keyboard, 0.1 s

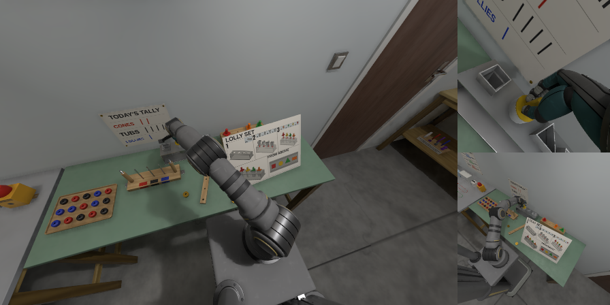R -285 637 561, -1 100 -1, -43 1 90, 8, tips 13 29 104, 17 48 104, 3 51 105. Base. Camera 758, 0 80 60, 100 0 0

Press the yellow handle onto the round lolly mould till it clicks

> f1 x8 thumb 0 3 0 index 0 -2 0
